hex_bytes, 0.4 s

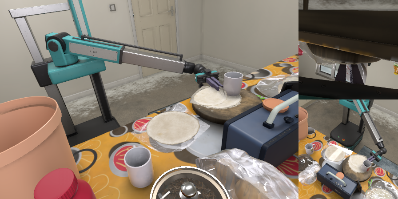R 312 447 828, 17 2 -99, 99 0 17, 10. Camera 1246, -6 50 87, 99 12 0

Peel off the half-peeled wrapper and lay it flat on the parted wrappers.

7B97DE7FD800800800FF6
